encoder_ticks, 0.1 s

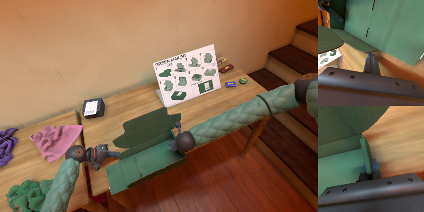R joints 66 41 -104 115 29 -70 -89, 670 -113 810, 48 0 -88, 0 -100 0, 9. L joints 26 39 -36 92 89 -71 22, 745 199 823, -1 -74 -67, 0 67 -74, 0. Torso joints 801. Base. Camera 239 74 1659, 64 -18 -75, -39 -92 -11
2801,2518,861,3360,2378,1251,1040,9,2342,2492,1640,3092,3063,1238,2294,0,801,0,0,2048

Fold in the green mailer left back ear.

2794,2517,858,3359,2354,1252,1051,0,2309,2506,1634,3159,2997,1295,2335,0,800,0,0,2049
